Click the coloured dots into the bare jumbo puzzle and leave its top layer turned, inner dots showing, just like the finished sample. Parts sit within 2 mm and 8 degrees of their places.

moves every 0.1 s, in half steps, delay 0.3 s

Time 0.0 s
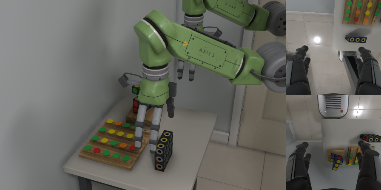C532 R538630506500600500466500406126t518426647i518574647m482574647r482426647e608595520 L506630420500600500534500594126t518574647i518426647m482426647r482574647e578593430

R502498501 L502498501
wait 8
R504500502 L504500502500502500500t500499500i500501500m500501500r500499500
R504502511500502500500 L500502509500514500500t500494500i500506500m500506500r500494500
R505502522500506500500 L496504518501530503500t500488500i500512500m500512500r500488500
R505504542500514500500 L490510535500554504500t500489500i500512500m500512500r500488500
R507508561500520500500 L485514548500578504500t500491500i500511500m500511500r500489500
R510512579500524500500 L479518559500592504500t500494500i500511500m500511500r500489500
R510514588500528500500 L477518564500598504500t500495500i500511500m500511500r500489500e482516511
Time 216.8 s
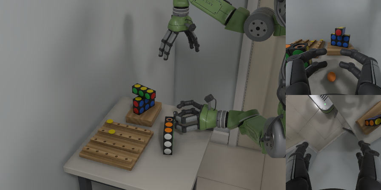C532 R533640559500600500413500451126t518426647i518574647m482574647r482426647e597601524 L525671496407510536536500593030t518523631i518477631m482477631r482523630e583628407

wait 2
L503486499501500498500
L501468498505498494500
L500444496517496482500
L497430492532494469500
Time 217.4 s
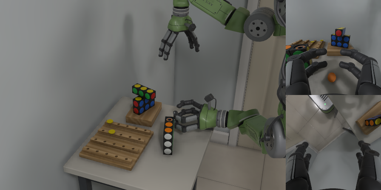C532 R533640559500600500413500451126t518426647i518574647m482574647r482426647e597601524 L525671496407510535536500593030t518523631i518477631m482477631r482523630e583628407

L495438491545488455500
L496458489551482446500
L498480490555478444500
L498498490554474441500
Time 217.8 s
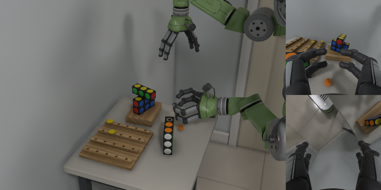C532 R533640559500600500413500451126t518426647i518574647m482574647r482426647e597601524 L524660496408520535531479593030t518523631i518477631m482477631r482523630e584625401

L498506490553468443500
L501508489550464444500
L504508491548460443500
L506508492546456444500
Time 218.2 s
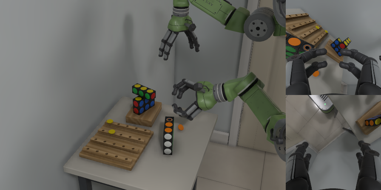C532 R533640559500600500413500451126t518426647i518574647m482574647r482426647e597601524 L523657494416543533498437578030t518523631i518477631m482477631r482523630e586622397

L508508493542452447500
L510508493538448447500
L511508494536446446500
L512506497532442449500
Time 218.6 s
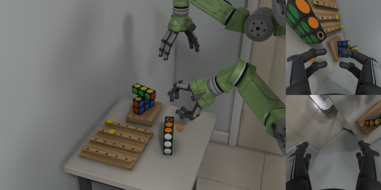C532 R533640559500600500413500451126t518426647i518574647m482574647r482426647e597601524 L524660492428563528451425544030t518523631i518477631m482477631r482523630e588620399

L512504497530438450500
L513502500526436453500
L515500500524434454500
L515500500519432454500
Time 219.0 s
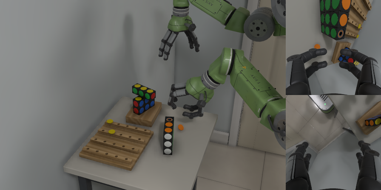C532 R533640559500600500413500451126t518426647i518574647m482574647r482426647e597601524 L527662491445581521417444498030t518523631i518477631m482477631r482523630e589620405

L514498502514428456500
L514498504510426459500
L513500506505426460500
L510508507502426461500
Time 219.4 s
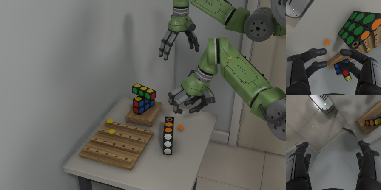C532 R533640559500600500413500451126t518426647i518574647m482574647r482426647e597601524 L530663491465593514417477450030t518523631i518477631m482477631r482523630e587617413

L510528507499426464500
L508546506495428467500
L506554505494442475500
L503552503494460484500
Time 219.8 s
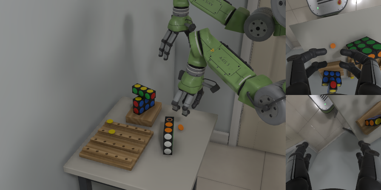C532 R533640559500600500413500451126t518426647i518574647m482574647r482426647e597601524 L533664492488599505452499412030t518523631i518477631m482477631r482523630e582613422

L502542501497480492500
L503530499
L503518499
hold
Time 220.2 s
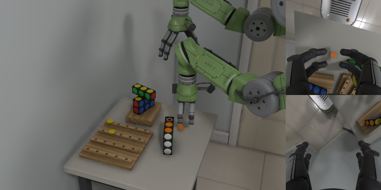C532 R533640559500600500413500451126t518426647i518574647m482574647r482426647e597601523 L534675493503600499487500401030t518523631i518477631m482477631r482523630e576612430

L501500498
hold
hold
hold
hold
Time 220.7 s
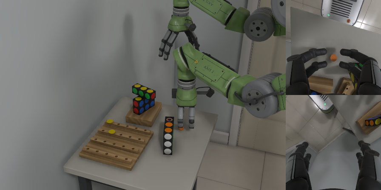C532 R533640559500600500413500451126t518426647i518574647m482574647r482426647e597601523 L534679493504600500488500401030t518523631i518477631m482477631r482523630e576613430

hold
hold
hold
L501498498
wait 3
L501488498500502500500
L502474501503508503500
L498460508508524510500
L495458515512540517500
L495472520513556524500
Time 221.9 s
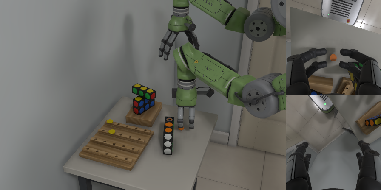C532 R533640559500600500413500451126t518426647i518574647m482574647r482426647e597601523 L534678493503600500487500401030t518523631i518477631m482477631r482523630e576613430

L495492520514566531500
L497514516511558529500
L497528512508540521500
L497532505503522512500
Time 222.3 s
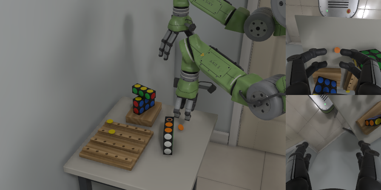C532 R533640559500600500413500451126t518426647i518574647m482574647r482426647e597601523 L533670496493599507461504408030t518523631i518477631m482477631r482523630e579613427

L499526502502508505500
L501514498
L503506499
hold
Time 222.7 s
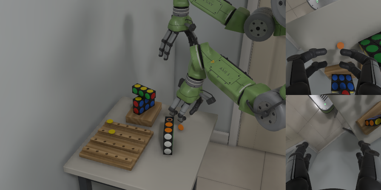C532 R533640559500600500413500451126t518426647i518574647m482574647r482426647e597601524 L532675499481597516434500425030t518523631i518477631m482477631r482523630e582618422

hold
hold
hold
hold
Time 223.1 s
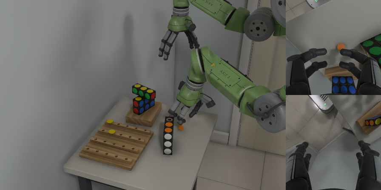C532 R533640559500600500413500451126t518426647i518574647m482574647r482426647e597601523 L532677500481597517434500425030t518523631i518477631m482477631r482523630e582618422

L501500498
L501504498
L501516498
L501524498
L501524498
L499518502
L495508506
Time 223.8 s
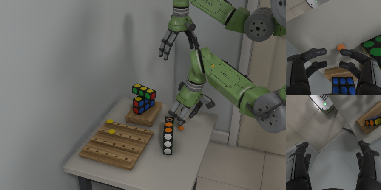C532 R533640559500600500413500451126t518426647i518574647m482574647r482426647e597601523 L532679500481597517434500425030t518523631i518477631m482477631r482523630e582619422

L491502509
L490500508
L489498510
L489498510
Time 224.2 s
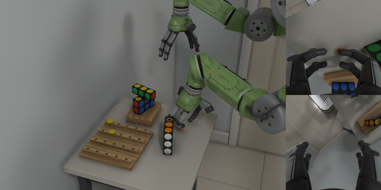C532 R533640559500600500413500451126t518426647i518574647m482574647r482426647e597601523 L531683500481597517434500425030t518523631i518477631m482477631r482523630e581620423

L490498508
L492492507
L496486505
L499476502
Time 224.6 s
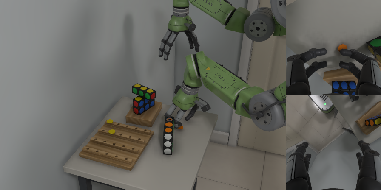C532 R533640559500600500413500451126t518426647i518574647m482574647r482426647e597601523 L528683502481597517434500425030t518523631i518477631m482477631r482523630e580620425

L501470498
L501478498
L501490498
hold
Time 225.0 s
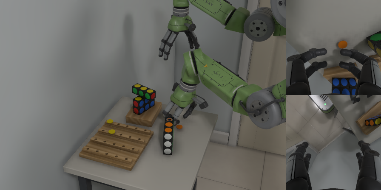C532 R533640559500600500413500451126t518426647i518574647m482574647r482426647e597601523 L527680504481597517434500425030t518523631i518477631m482477631r482523630e579619427

hold
hold
hold
L501498498
hold
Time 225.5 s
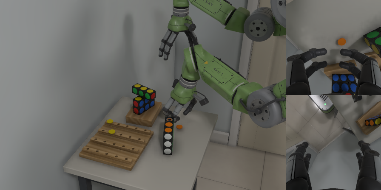C532 R533640559500600500413500451126t518426647i518574647m482574647r482426647e597601523 L527677504481597517434500425030t518523631i518477631m482477631r482523630e579618427

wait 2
L501494498500502500500
L501490498498506499500
L499490493495518497500
L496496485490532493500
L494512480489542491500
L494526480489544491500
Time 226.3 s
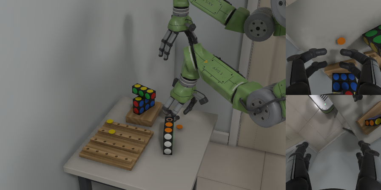C532 R533640559500600500413500451126t518426647i518574647m482574647r482426647e597601523 L527676503482597517431500427030t518523631i518477631m482477631r482523630e579618427

L498530486492530494500
L500526491497516497500
L502520496
L501512498
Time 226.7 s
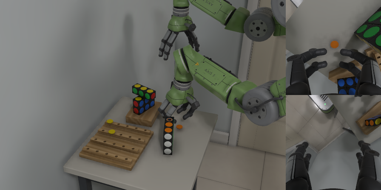C532 R533640559500600500413500451126t518426647i518574647m482574647r482426647e597601523 L526679500492599513414500450030t518523631i518477631m482477631r482523630e577618429

hold
hold
hold
L504504500t500495500i500505500m500505500r500495500
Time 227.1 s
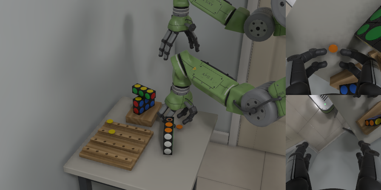C532 R533640559500600500413500451126t518426647i518574647m482574647r482426647e597601523 L526683499494599513412500453030t518523631i518477631m482477631r482523630e576619429

L507508499r500490500
L505506498t500495500i500505500m500505500r500495500
Li500505500m500505500r500495500
Lt500498500i500505500m500505500r500497500
Lt500502500i500502500m500502500r500499500
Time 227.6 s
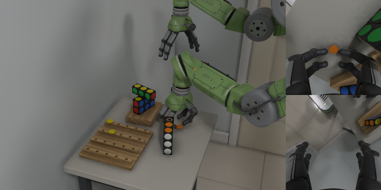C532 R533640559500600500413500451126t518426647i518574647m482574647r482426647e597601523 L526684499494599513412500453023t518519631i518480631m482480631r482519631e576619429

Lt500500498i500503498m500502498r500497498
Lt500498498i500504497m500503497r500496497
hold
Lt500496499i500505499m500504499r500496499
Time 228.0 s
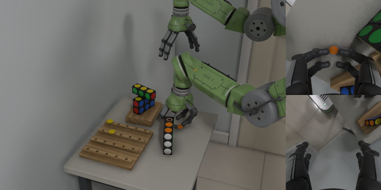C532 R533640559500600500413500451126t518426647i518574647m482574647r482426647e597601523 L526684499494599513412500453018t518518631i518484631m482485631r482514631e576619429

Li500506498m500504499r500496499
L503492499t500495498
L503472499m500503500
L500446500t500494498i500507497r500498500
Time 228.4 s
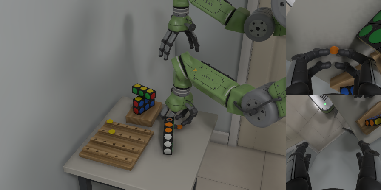C532 R533640559500600500413500451126t518426647i518574647m482574647r482426647e597601523 L526684499494599513412500453017t518518630i518485630m482488628r482511628e576619429

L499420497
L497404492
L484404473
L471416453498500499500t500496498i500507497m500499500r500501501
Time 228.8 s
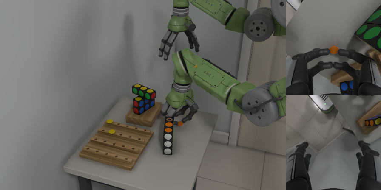C532 R533640559500600500413500451126t518426647i518574647m482574647r482426647e597601523 L527679499494599513412500453017t518517631i518485630m482492628r482507627e576618429

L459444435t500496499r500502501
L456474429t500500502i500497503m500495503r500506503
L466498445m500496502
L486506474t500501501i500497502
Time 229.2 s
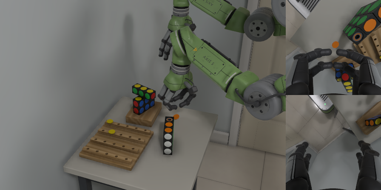C532 R533640559500600500413500451126t518426647i518574647m482574647r482426647e597601523 L523660494493599513412500453007t518513629i518490628m482492628r482507628e576612428

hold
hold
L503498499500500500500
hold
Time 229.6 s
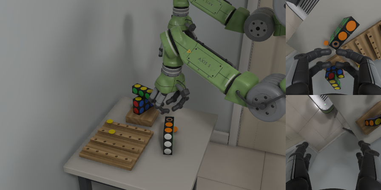C532 R533640559500600500413500451126t518426647i518574647m482574647r482426647e597601523 L517658484494599513412501453009t518513631i518488631m482488630r482512631e577612425

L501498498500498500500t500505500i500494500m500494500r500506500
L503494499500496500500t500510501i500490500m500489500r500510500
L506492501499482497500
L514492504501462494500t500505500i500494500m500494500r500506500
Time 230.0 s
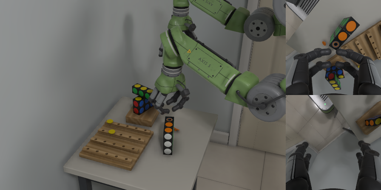C532 R533640559500600500413500451126t518426647i518574647m482574647r482426647e597601523 L517658484494599513412501453010t518513631i518487631m482488630r482513631e577612425

L520494509501438489500
L523496513499420488500
L524498515497410488500
L523498517498406486500
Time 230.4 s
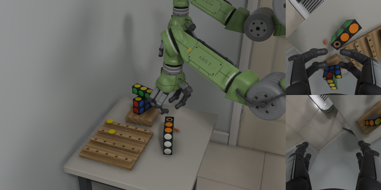C532 R533640559500600500413500451126t518426647i518574647m482574647r482426647e597601523 L518657484494599512419502441028t518522631i518478631m482478630r482522631e577610425

L520498518497406488500
L518500517494406489500
L516514518496406489500
L514536517495408491500
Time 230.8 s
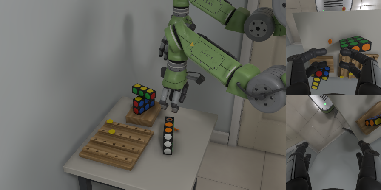C532 R533640559500600500413500451126t518426647i518574647m482574647r482426647e597601523 L523656487497600508468507405030t518523631i518477631m482477630r482523631e577606427

L509556513494422493500
L507566510495440496500
L505566504499462497500
L502560501500484500500
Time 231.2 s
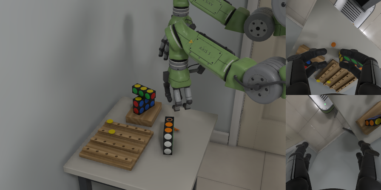C532 R533640559500600500413500451126t518426647i518574647m482574647r482426647e597601523 L526660491501600504535503406030t518523631i518477631m482477630r482523631e575602430

L501546498
L503532499
L503520499502500501500
hold
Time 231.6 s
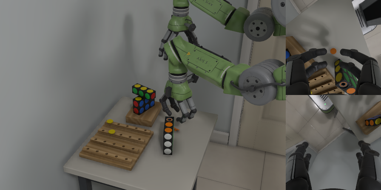C532 R533640559500600500413500451126t518426647i518574647m482574647r482426647e597601523 L527673493503600502561499421030t518523631i518477631m482477630r482523631e573605432

hold
hold
hold
L501500498
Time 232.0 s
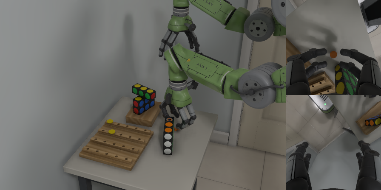C532 R533640559500600500413500451126t518426647i518574647m482574647r482426647e597601523 L527678493503600502561500421030t518523631i518477631m482477630r482523631e573607432

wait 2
L501496498
L501490498497500501500
L501484498496498505500
L499482497486494511500
L498484495476490520500
L498486495467488529500
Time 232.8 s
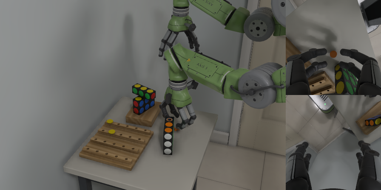C532 R533640559500600500413500451126t518426647i518574647m482574647r482426647e597601523 L527678493503600502561500421030t518523631i518477631m482477630r482523631e573607432

L498488495461486537500
L497490497459486541500
L497492497461486542500
L498496495463486542500
